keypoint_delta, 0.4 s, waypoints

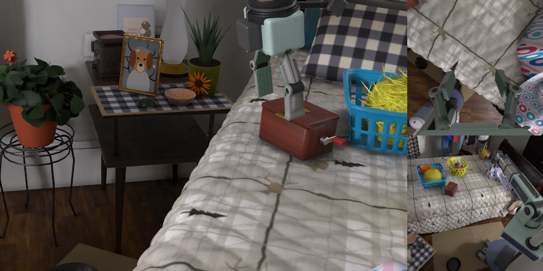R 128 279 758, 20 97 12, 40 3 -92, 73. Base. Camera 1208, 3 41 91, 100 -8 0

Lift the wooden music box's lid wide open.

R491558623532483516542483542 B500500500
